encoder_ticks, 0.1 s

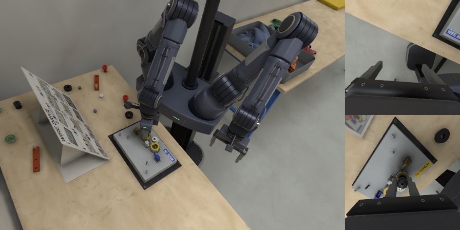R joints -71 54 -44 116 31 37 73, 337 4 938, 0 0 -100, -89 -45 0, 27. L joints -10 -5 -35 138 -32 42 -2, 241 330 994, 0 0 -100, 0 -100 0, 110. Torso joints 583. Base. Camera 835 332 1791, -59 -26 -77, -56 82 15
1242,2660,1548,3370,2403,2470,2874,27,1934,1989,1647,3614,1680,2531,2026,110,583,0,0,2048

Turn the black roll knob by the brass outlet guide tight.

1245,2659,1554,3369,2396,2468,2859,42,1934,1988,1647,3614,1680,2531,2025,110,583,0,0,2048
